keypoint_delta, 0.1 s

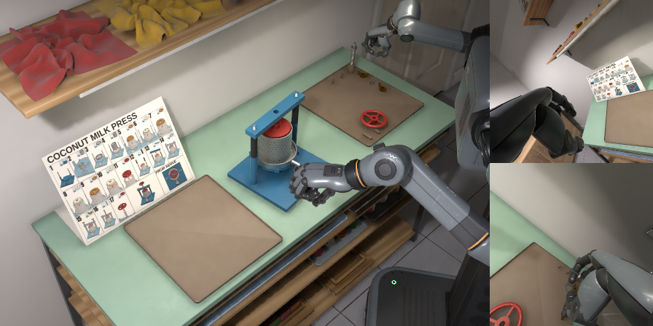R 457 1222 1778, 6 100 -4, -64 7 76, 5, tips 17 30 108, 25 58 109, 6 45 63, -13 42 57. L 134 1004 910, -33 94 7, 92 34 -20, 24, tips 17 -18 124, 26 -74 125, 6 -44 75, -13 -40 66. Base. Camera 2236, 0 70 71, 100 0 0

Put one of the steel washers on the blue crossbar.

R464462480502500503507500493t501508497i499492496m500500500r500499501 L500500500503502499495499501t500501500i499500500m500500500r500500500 B500500500
